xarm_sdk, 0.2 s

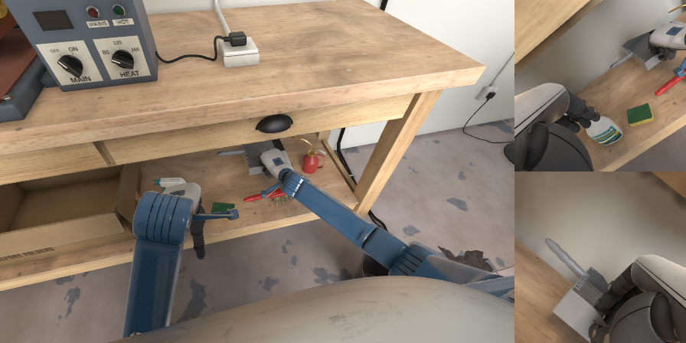R 859 -236 86, 51 4 -86, 85 13 51, 0, tips 22 62 173, 29 81 177, 5 80 176, -18 78 172, -39 83 155. L 506 55 312, 0 0 -100, -100 0 0, 136, tips 21 15 175, 30 -148 177, 6 -149 178, -18 -150 173, -40 -147 146. Head -14 48. Camera 132 -21 920, 65 -16 -75, -24 -97 0
right.set_servo_cartesian([858.6, -235.6, 86.5, 149.4, 1.6, 97.7])
right.set_gripper_position(0)
right.move_thumb(21.7, 62.0, 173.4)
right.move_index(28.5, 81.1, 177.2)
right.move_middle(5.4, 79.8, 175.7)
right.move_ring(-17.8, 77.7, 171.6)
right.move_little(-38.6, 82.5, 154.5)
left.set_servo_cartesian([506.1, 55.4, 311.9, 179.9, 0.2, -90.0])
left.set_gripper_position(850)
left.move_thumb(21.3, 15.5, 175.3)
left.move_index(29.9, -148.5, 177.0)
left.move_middle(5.7, -149.0, 177.9)
left.move_ring(-17.8, -149.8, 172.6)
left.move_little(-39.9, -147.0, 145.9)
head.move(-14.0, 48.0)

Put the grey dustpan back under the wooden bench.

right.set_servo_cartesian([859.9, -236.1, 49.2, 152.8, 1.8, 97.9])
right.move_thumb(18.0, 79.5, 166.1)
right.move_index(28.5, 58.2, 166.2)
right.move_middle(6.6, 70.9, 170.9)
right.move_ring(-17.3, 74.3, 170.1)
right.move_little(-39.1, 83.4, 154.6)
left.set_servo_cartesian([506.0, 55.8, 311.9, 179.9, 0.1, -90.0])
head.move(-14.1, 48.1)
